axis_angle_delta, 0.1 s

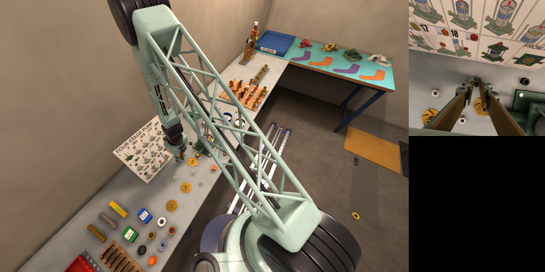R 525 353 828, 0 0 -100, 82 -58 0, 18. Base. Head -2 55. Camera 53 207 1761, 58 -2 -82, -4 -100 0

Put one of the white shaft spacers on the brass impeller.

position: 0.2 -0.1 2.2; gripper: 1.3
base: 0.0 0.0 0.0
